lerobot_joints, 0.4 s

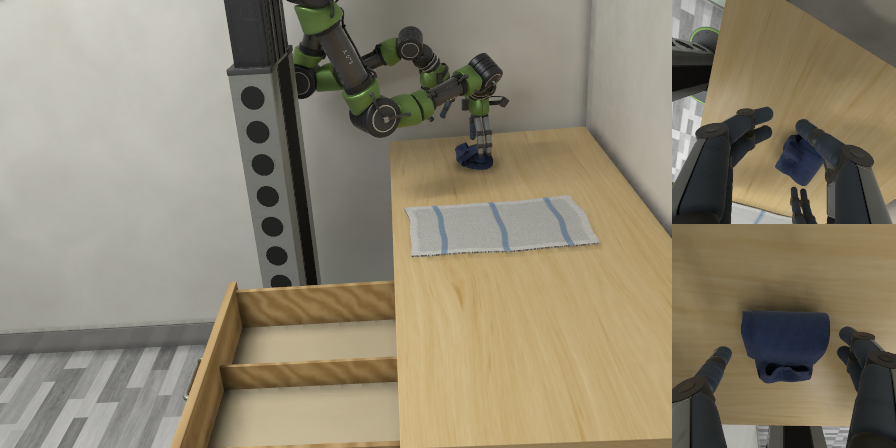R joints -37 16 86 36 -86 116, 448 141 845, 0 -1 -100, 25 -97 1, 119, tips 0 -69 146, 12 68 147, -12 68 147. L joints -6 -29 141 -21 -78 -150, 325 236 903, -1 1 -100, 89 45 0, 25, tips 0 22 145, 12 -20 146, -12 -20 146. Torso joints 637. Base. Camera 455 -1902 1597, -19 88 -43, 98 17 -10
{"right_j1.pos": -37.4, "right_j2.pos": 16.5, "right_j3.pos": 86.3, "right_j4.pos": 36.2, "right_j5.pos": -85.9, "right_j6.pos": 116.1, "right_grip.pos": 94, "right_thumb_x.pos": 0.0, "right_thumb_y.pos": -68.7, "right_thumb_z.pos": 145.6, "right_index_x.pos": 11.5, "right_index_y.pos": 67.5, "right_index_z.pos": 146.8, "right_middle_x.pos": -11.5, "right_middle_y.pos": 67.6, "right_middle_z.pos": 146.8, "left_j1.pos": -5.7, "left_j2.pos": -29.0, "left_j3.pos": 141.2, "left_j4.pos": -20.8, "left_j5.pos": -77.9, "left_j6.pos": -149.9, "left_grip.pos": 20, "left_thumb_x.pos": 0.0, "left_thumb_y.pos": 21.6, "left_thumb_z.pos": 145.1, "left_index_x.pos": 11.5, "left_index_y.pos": -20.2, "left_index_z.pos": 146.4, "left_middle_x.pos": -11.5, "left_middle_y.pos": -20.2, "left_middle_z.pos": 146.2, "t1.pos": 637.5, "forward.pos": 0.0, "left.pos": 0.0, "turn_left.pos": 0.0}

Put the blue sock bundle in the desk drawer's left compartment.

{"right_j1.pos": -37.3, "right_j2.pos": 15.8, "right_j3.pos": 79.5, "right_j4.pos": 36.8, "right_j5.pos": -79.9, "right_j6.pos": 111.4, "right_grip.pos": 87, "right_thumb_x.pos": 0.0, "right_thumb_y.pos": -67.8, "right_thumb_z.pos": 145.8, "right_index_x.pos": 11.5, "right_index_y.pos": 66.8, "right_index_z.pos": 146.4, "right_middle_x.pos": -11.5, "right_middle_y.pos": 66.9, "right_middle_z.pos": 146.4, "left_j1.pos": -5.7, "left_j2.pos": -29.0, "left_j3.pos": 141.2, "left_j4.pos": -20.8, "left_j5.pos": -77.9, "left_j6.pos": -149.9, "left_grip.pos": 20, "left_thumb_x.pos": 0.0, "left_thumb_y.pos": 22.0, "left_thumb_z.pos": 145.0, "left_index_x.pos": 11.5, "left_index_y.pos": -20.6, "left_index_z.pos": 146.6, "left_middle_x.pos": -11.5, "left_middle_y.pos": -20.5, "left_middle_z.pos": 146.3, "t1.pos": 637.5, "forward.pos": 0.1, "left.pos": 0.1, "turn_left.pos": 0.0}
